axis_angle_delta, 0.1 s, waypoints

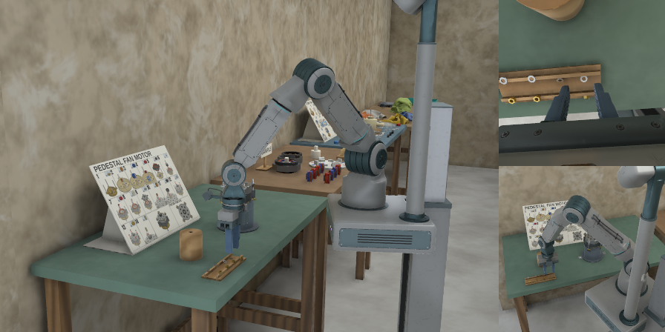R 468 259 867, 1 0 -100, -31 -95 -1, 35. Base. Camera 305 1854 1450, 7 -98 -21, -100 -7 1

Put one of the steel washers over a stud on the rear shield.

position: 0.0 -0.1 -0.8; gripper: 2.2
base: 0.0 0.0 0.0
